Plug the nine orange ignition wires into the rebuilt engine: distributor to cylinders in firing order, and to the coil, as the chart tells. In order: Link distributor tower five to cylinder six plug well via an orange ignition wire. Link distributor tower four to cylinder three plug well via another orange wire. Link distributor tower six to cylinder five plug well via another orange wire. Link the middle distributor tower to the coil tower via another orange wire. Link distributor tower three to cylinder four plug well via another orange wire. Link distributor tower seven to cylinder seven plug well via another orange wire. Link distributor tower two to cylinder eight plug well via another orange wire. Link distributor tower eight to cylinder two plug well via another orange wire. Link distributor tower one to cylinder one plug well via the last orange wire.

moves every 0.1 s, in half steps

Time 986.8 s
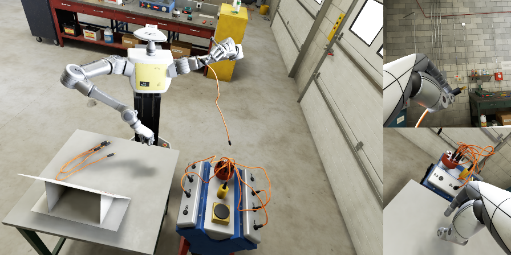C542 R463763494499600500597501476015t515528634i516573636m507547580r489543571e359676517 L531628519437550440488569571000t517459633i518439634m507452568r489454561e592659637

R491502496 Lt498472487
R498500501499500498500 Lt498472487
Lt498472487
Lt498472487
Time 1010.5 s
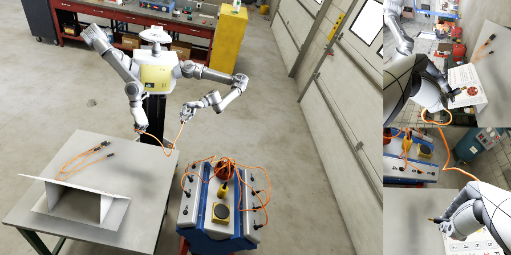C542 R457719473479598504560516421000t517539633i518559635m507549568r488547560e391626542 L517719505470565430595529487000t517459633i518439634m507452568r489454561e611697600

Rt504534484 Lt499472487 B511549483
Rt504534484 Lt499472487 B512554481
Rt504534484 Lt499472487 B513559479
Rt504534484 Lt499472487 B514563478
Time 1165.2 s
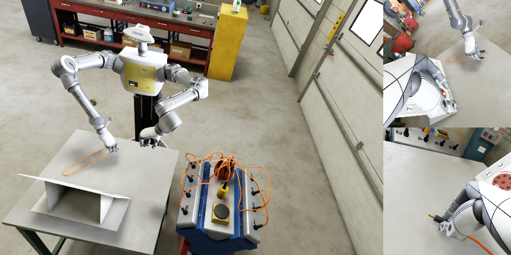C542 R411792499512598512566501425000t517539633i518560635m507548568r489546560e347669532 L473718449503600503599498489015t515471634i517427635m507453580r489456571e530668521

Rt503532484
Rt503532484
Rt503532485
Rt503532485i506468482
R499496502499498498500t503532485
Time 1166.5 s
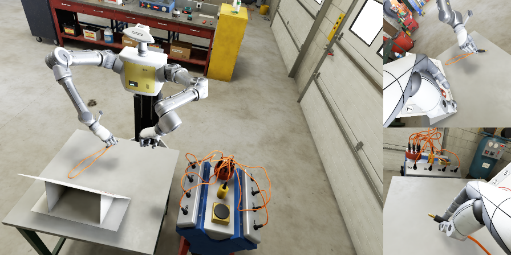C542 R412772498536591521572487432000t517539633i518560635m507548568r489546560e338662538 L473718449503600503599498489015t515471634i517427635m507453580r489456571e530668521

R501418496511488464500t503532485e478498512
R501418496511490464500t503532485e478504510
R503420495513492463500t503532485e477510508
R505420497513494463500t503532485
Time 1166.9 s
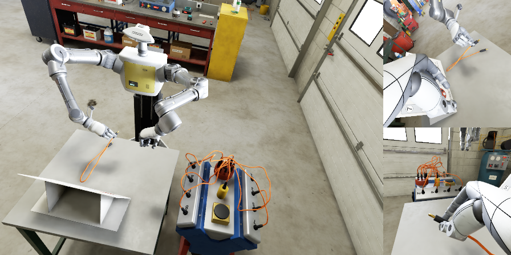C542 R414755497555577531572474436000t517539633i518560635m507548568r489546560e333660542 L473718449503600503599498489015t515471634i517427635m507453580r489456571e530668521

R505422495514496465500t503532485
R505420497512500466500t503532485
R505420497512504466500t503532485
R506420498510510468500t503532485
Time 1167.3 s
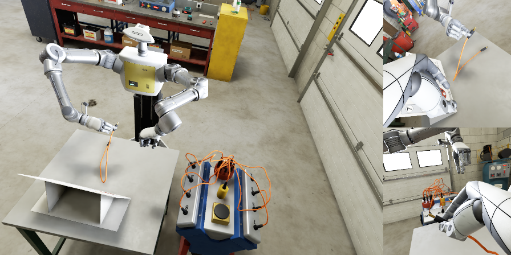C542 R415740496569562537567465434000t517539633i518560635m507548568r489546560e327662544 L473718449503600503599498489015t515471634i517427635m507453580r489456571e530668521

R506420498509516471500t503532485
R506420500506522476500t503532485
R507418502502528483500t503532485e468482537
R509416502497532490500t503532485e468474543
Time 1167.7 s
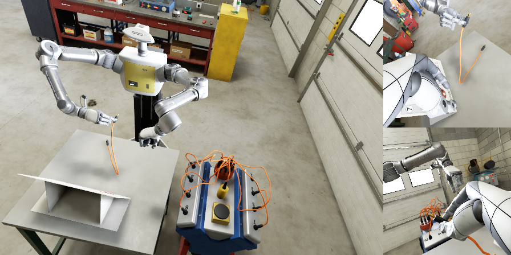C542 R417721495585545528548457424000t517539633i518560635m507548568r489546560e319660552 L472718449503600503599498489015t515471634i517427635m507453580r489456571e530668521

R511414501493534496500t503532485e465476548
R509414504492534500500t503532485
R509416504488534503500t503532485
R509420504487532505500t503532485
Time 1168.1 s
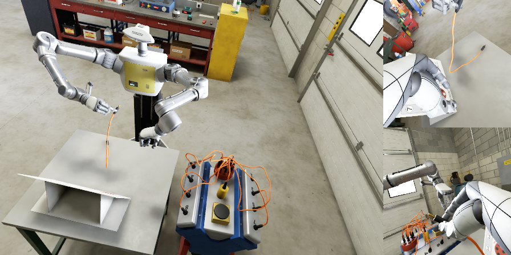C542 R419703494589545504528452417000t517539633i518560635m507548568r489546560e311655563 L473718449503600503599498489015t515471634i517427635m507453580r489456571e530668521

R509428504487528505500t503532485e468520527
R510432506489526505500t503532485e478516518
R510432506487524505500t503532485e500480516
R511430503485524506500t503532485e526432520
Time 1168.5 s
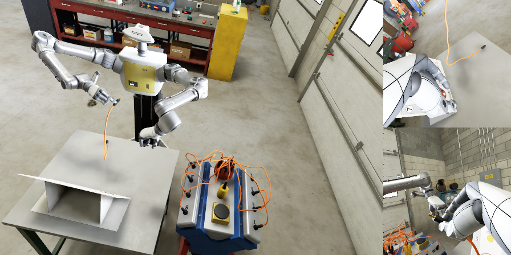C542 R421689494585549483515446417000t517539633i518560635m507548568r489546560e306655569 L472718449503600503599497489015t515471634i517427635m507453580r489456571e530668521

R515426502483526506500t503532485
R515420502482530509500t503532485
R513418501482530509500t503532485
R509418502482528509500t503532485
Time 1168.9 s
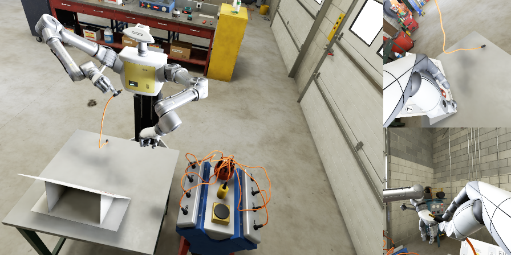C542 R423675493578551464504438421000t517539633i518560635m507548568r489546560e317634577 L473718449503600503599498489015t515471634i517427635m507453580r489456571e530668521

R506422500486524508500t503532485
R504426501487518505500t503532485
R504430501490512503500t503532485
R502432501t503532485
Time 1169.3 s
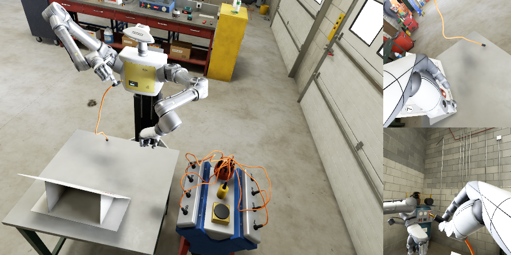C542 R424658492569550448496431428000t517539633i518560635m507548568r489546560e325621585 L473718449503600503599498489015t515471634i517427635m507453580r489456571e529668521

R501436502498504501500t503532485
R499436504t503532485
R499436504t503532485
R499438504498500501500t502532485
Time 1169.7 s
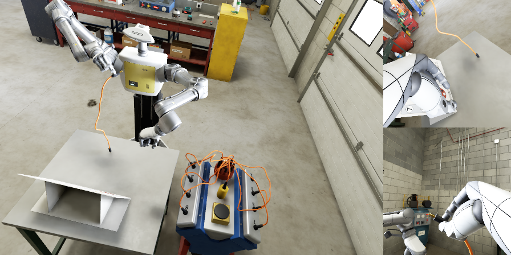C542 R424647492569550447495431428000t517539633i518560635m507548568r489546560e327617592 L473718449503600503599498489015t515471634i517427635m507453580r489456571e529668521

R501440502t502532485
R499440502t502532485
R499444502t502532485
R499454504t502532485
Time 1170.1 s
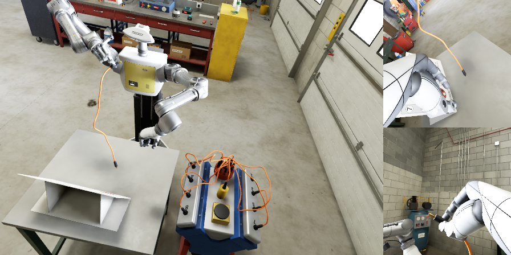C542 R424633492569550447495430428000t517539633i518560635m507548568r489546560e328615596 L473718449503600503599498489015t515471634i517427635m507453580r489456571e529668521

R501466504t502532485
R499476504t502532485
R499486502t502532485
R499494502t502532485
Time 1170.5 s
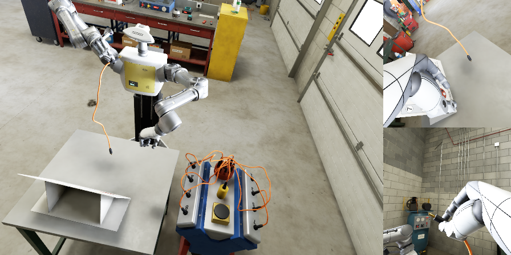C542 R424628492568550447495430428000t517539633i518560635m507548568r489546560e329614598 L473718449503600503599498489015t515471634i517427635m507453580r489456571e529668521

Rt502532485
Rt502532485
Rt502532485
Rt502532485
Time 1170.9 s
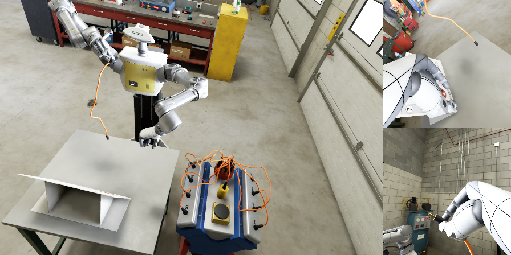C542 R424628492569550447495430429000t517539633i518560635m507548568r489546560e329614598 L473718449503600503599498489015t515471634i517427635m507453580r489456571e529668521

Rt502532485
Rt502532485
Rt502532485
Rt502532485
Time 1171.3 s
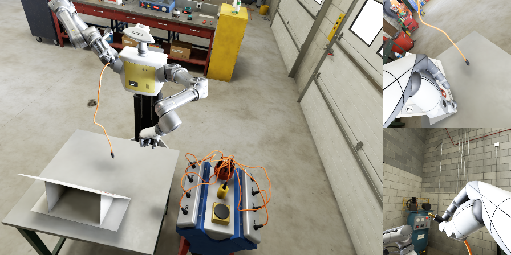C542 R424628492569550447495430429000t517539633i518560635m507548568r489546560e329614598 L473718449503600503599498489015t515471634i517427635m507453580r489456571e529668521

Rt502532485
Rt502532485
Rt502532485
Rt502532485
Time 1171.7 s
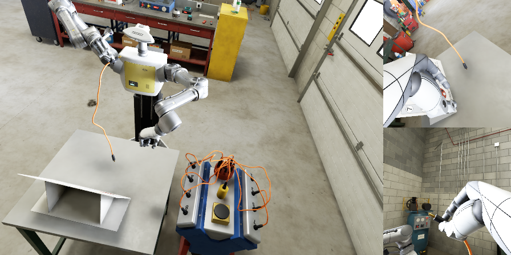C542 R424628492569550447495430429000t517539633i518560635m507548568r489546560e329614598 L473718449503600503599498489015t515471634i517427635m507453580r489456571e529668521

Rt502532485
Rt502532485i507467481
Rt502532485
Rt502532485
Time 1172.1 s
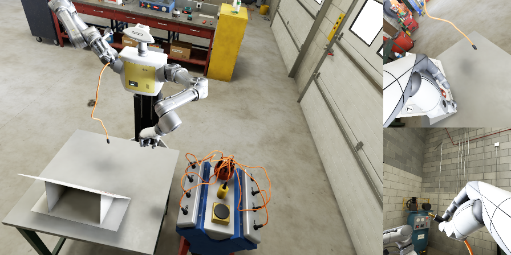C542 R424628492569550447495430429000t517539633i518560635m507548568r489546560e329614598 L473718449503600503599498489015t515471634i517427635m507453580r489456571e529668521

Rt502532485
Rt502532485
Rt502532485
Rt502532485
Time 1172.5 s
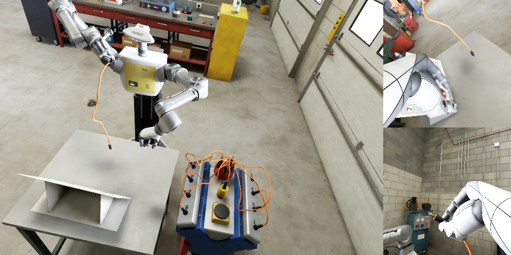C542 R424628492569550447495430429000t517539633i518560635m507548568r489546560e329614598 L473718449503600503599498489015t515471634i517427635m507453580r489456571e529668521

Rt502532485
Rt502532485
Rt502532485
Rt502532485
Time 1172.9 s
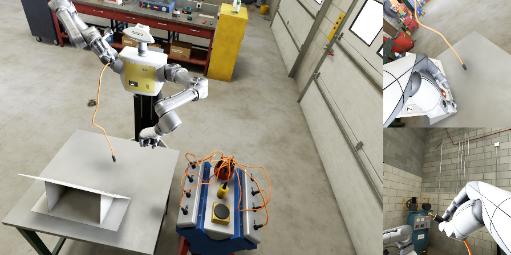C542 R424628492569550447495430429000t517539633i518560635m507548568r489546560e329614598 L473718449503600503599498489015t515471634i517427635m507453580r489456571e529668521

Rt501532485
Rt501532485
Rt501532485
Rt501532485
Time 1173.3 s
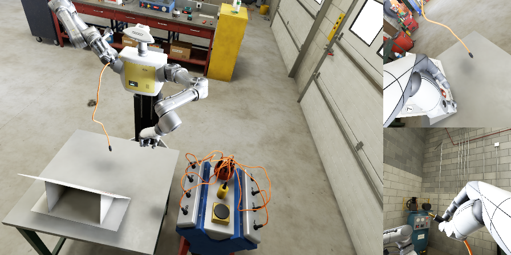C542 R424628492569550447495430429000t517539633i518560635m507548568r489546560e329614598 L473718449503600503599498489015t515471634i517427635m507453580r489456571e529668521

Rt501532485
Rt501532485
Rt501531485
Rt501531485
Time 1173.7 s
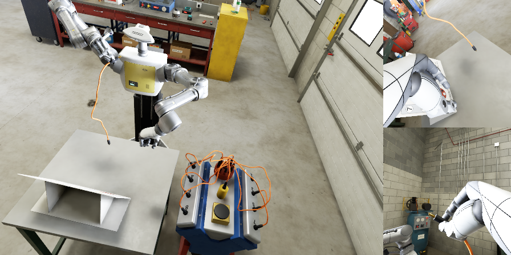C542 R424628492569550447495430429000t517539633i518560635m507548568r489546560e329614598 L473718449503600503599498489015t515471634i517427635m507453580r489456571e529668521

Rt501532485
Rt501532485
Rt501532485
Rt501531485
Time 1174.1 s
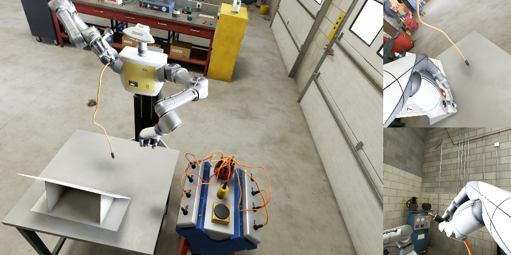C542 R424628492569550447495430429000t517539633i518560635m507548568r489546560e329614598 L473718449503600503599498489015t515471634i517427635m507453580r489456571e529668521

Rt501531485
Rt501531485
Rt501532485
Rt501532485
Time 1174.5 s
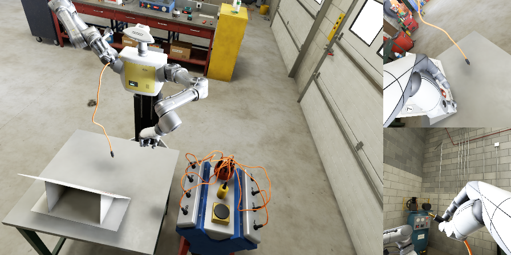C542 R424628492569550447495430429000t517539633i518560635m507548568r489546560e329614598 L473718449503600503599498489015t515471634i517427635m507453580r489456571e529668521

Rt501531485
Rt501531485
Rt501531485
Rt501532485
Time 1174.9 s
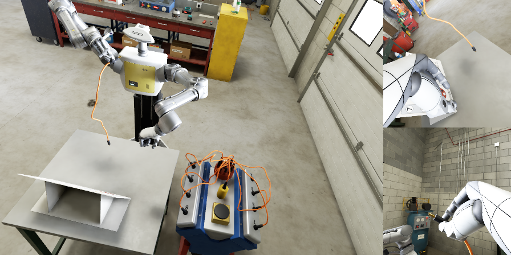C542 R424628492569550447495430429000t517539633i518560635m507548568r489546560e329614598 L473718449503600503599498489015t515471634i517427635m507453580r489456571e529668521

Rt501532485
Rt501531485
Rt501531485
Rt501531485
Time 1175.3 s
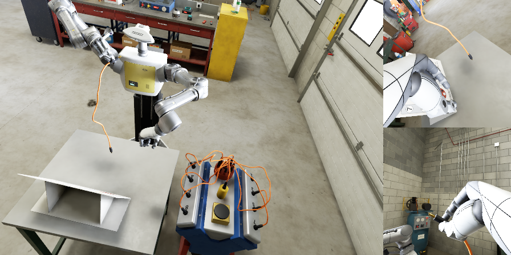C542 R424628492569550447495430429000t517539633i518560635m507548568r489546560e329614598 L473718449503600503599498489015t515471634i517427635m507453580r489456571e529668521

Rt501531485
Rt501531485
Rt501532485
Rt501532485
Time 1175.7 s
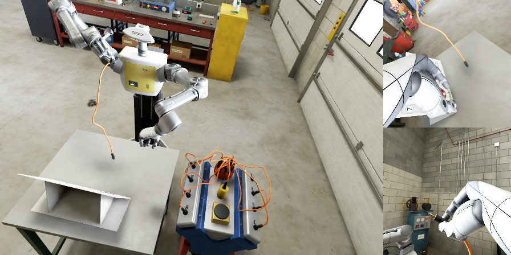C542 R424628492569550447495430429000t517539633i518560635m507548568r489546560e329614598 L473718449503600503599498489015t515471634i517427635m507453580r489456571e529668521

Rt501531485
Rt501531485
Rt501531485
Rt501532485
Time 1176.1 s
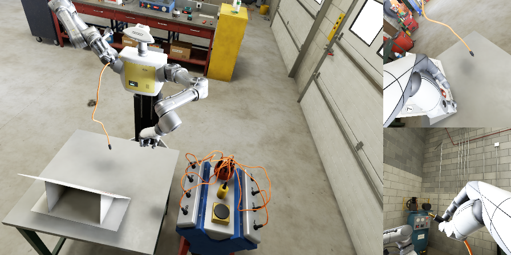C542 R424628492569550447495430429000t517539633i518560635m507548568r489546560e329614598 L473718449503600503599498489015t515471634i517427635m507453580r489456571e529668521

R501498504t501531485 L499500504
R507500502t501531485 L501506504
R516502498t501531485 L502514506
R529504492t500531485 L504528507
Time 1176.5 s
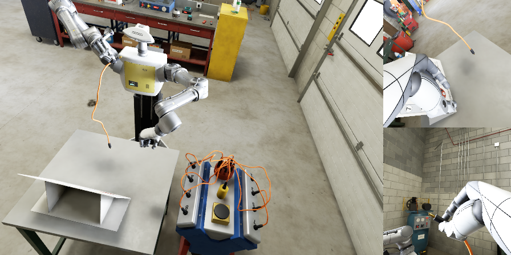C542 R425628492569550447495430429000t517539633i518559635m507548568r489546560e330613597 L473720449503600503599497489015t515471634i517427635m507453580r489456571e530669521

R541506489t500531485 L504544509
R554510486t500532485 L507562511
R563514481t500532485 L509572512e512530497
R563520480500500500500t500532485 L510586514e514534498
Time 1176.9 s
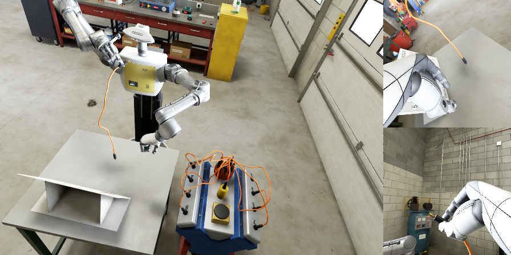C542 R436631488568550447495430428000t517539633i518559635m507548568r489546560e340610592 L474732451503600503599497489015t515471634i517427635m507453580r489456571e534674521

R557526479t500532485 L508590516500498500500e514538496
R543532481t500532485 L508588514e512542497
R530536482t500532485 L505578513e508540498
R514542484t500531485 L503562512e504532499
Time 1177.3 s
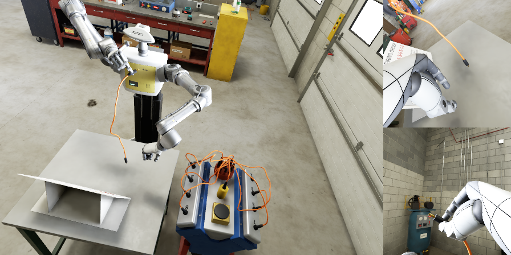C542 R446638483568550447495431428000t517539633i518559635m507548568r489546560e349609584 L476751453503600504599497490015t515471634i517427635m507453580r489456571e537681521

R502544483t500532485 L503548510
R495546481t500532485 L501532510
R492546475t500532485 L500518506
R491546467t500531485 L501506504
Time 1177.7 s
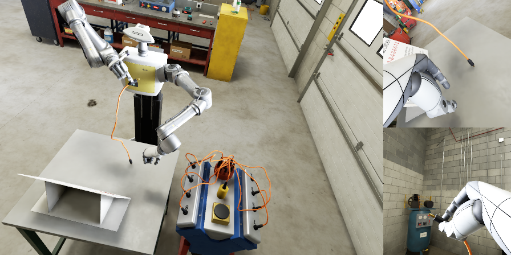C542 R446647478568550447495430428000t517539633i518559635m507548568r489546560e350613576 L476759454503600504599497490015t515471634i517427635m507453580r489456571e538685521

R490544461t500531485
R488540455t500532485
R485538450t500532485
R482534445t500532485
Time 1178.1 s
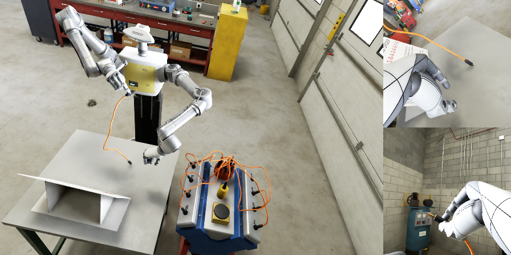C542 R445656468568550447495430428000t517539633i518559635m507548568r489546560e350619566 L477759454503600503599497490015t515471634i517427635m507453580r489456571e538685521

R481532441t500531485
R481526437t500531485
R480522433t500531485
R480518431t500532485
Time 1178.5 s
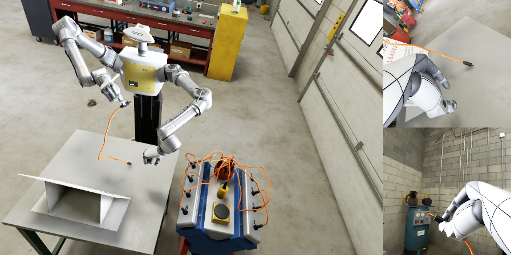C542 R442663454568550447495430428000t517539633i518559635m507548568r489546560e348629556 L477759454503600503599497490015t515471634i517427635m507453580r489456571e538685521

R478518431t500532485e503554450
R479516435t500532485e504552453
R483512442t500531485
R485508452t500531485
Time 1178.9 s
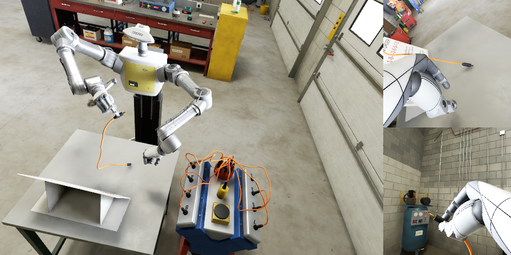C542 R438667440569550447496431428000t517539633i518559635m507548568r489546560e348639547 L477759454503600503599497490015t515471634i517427635m507453580r489456571e538685521

R487506464t500531485
R490504478t500532486
R493502489t500532485
R498498499t500532485
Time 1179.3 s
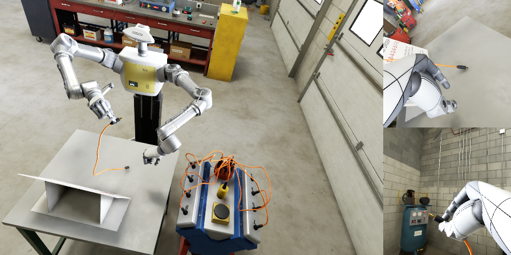C542 R437668433569550447495431428000t517539633i518559635m507548568r489546560e348645543 L477759454503600503599497490015t515471634i517427635m507453580r489456571e538685521

Rt500532485
R499498504t500532485
Rt500532485
Rt500532485
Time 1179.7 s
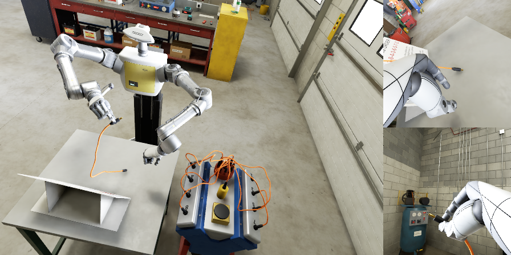C542 R437668433568550447495430428000t517539633i518559635m507548568r489546560e348646542 L477759454503600503599497490015t515471634i517427635m507453580r489456571e538685521

Rt500532485
R500496506t500532485 L497498503
Rt500532485
Rt500532485
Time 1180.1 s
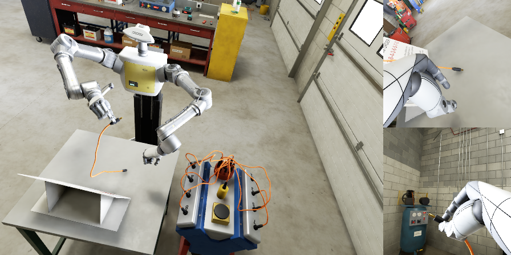C542 R437668433569550447495430428000t517539633i518559635m507548568r489546560e348646543 L476759454503600503599497490015t515471634i517427635m507453580r489456571e538685521

Rt500532485
Rt500532485
Rt500532485
Rt500532485
Rt500532485
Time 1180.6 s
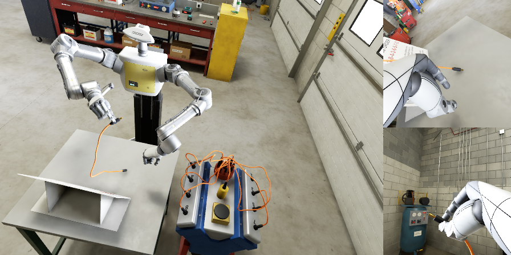C542 R437668433569550447495430428000t517539633i518559635m507548568r489546560e348646543 L476759454503600503599497490015t515471634i517427635m507453580r489456571e538685521

R500498508t500532485 L493498504
R502500516t500532485 L483500506498502501500
R506502523t500532485 L466504511496506501500
R510502532t499532485 L444508517494510502500
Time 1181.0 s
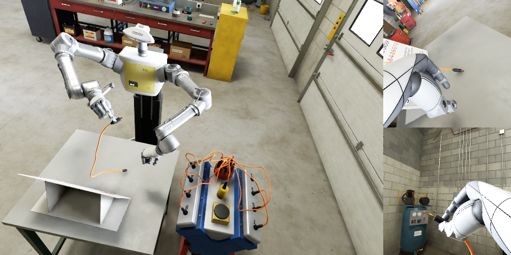C542 R437668435569550447495430428000t517539633i518559635m507548568r489546560e348644544 L473760455503600502599498488015t515471634i517427635m507453580r489456571e537685521

R511504534t499532485 L429512521492512502500e464508480
R509502529t499532485 L421514521492512502500e458506480
R505502517t499532485 L415514522492512502500e453506479
R501500510t499532485 L414516520490514503500
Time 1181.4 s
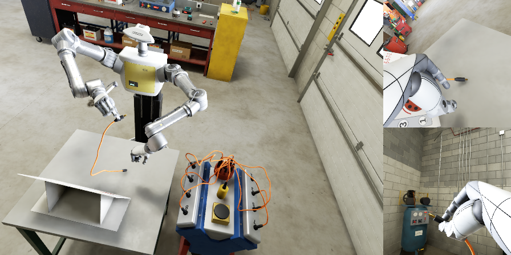C542 R439669440568550447495430428000t517539633i518559635m507548568r489546560e350639546 L457763458502600497598498480015t515471634i517427635m507453580r489456571e530686517

Rt499532485 L417518522490514503500
Rt499532485 L421520521492514502500
Rt499532485 L427526521492514502500e450522482
Rt499532485 L437534519492512502500e450524482
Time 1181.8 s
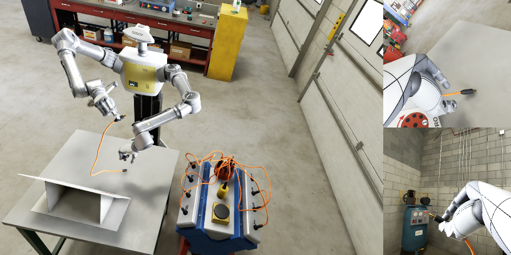C542 R439669440568550447495430428000t517539633i518559635m507548568r489546560e350639546 L441768461500600492595497470015t515471634i517427635m507453580r489456571e521689514

Rt499532485 L448536516492510502500e459530486
Rt499532485 L466530511495508503500e473528492
Rt499532485 L481518507497504503500
Rt499532485 L493508504
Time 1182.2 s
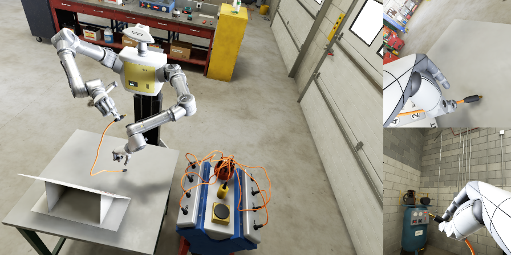C542 R439669440569550447495430428000t517539633i518559635m507548568r489546560e350639546 L433774462498599488593497464015t515471634i517427635m507453580r489456571e516693512

R501498504t499532485 L499500504498500501500
Rt499532485
Rt499532485
Rt499532485 L499498502
Rt499532485
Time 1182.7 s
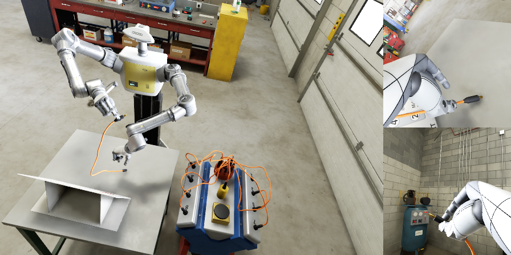C542 R439669440569550447495430428000t517539633i518559635m507548568r489546560e350639546 L432774462498599487593497464015t515471634i517427635m507453580r489456571e516693512

R501498504t499532485
R503498503t499532485
Rt499532485
Rt499532485
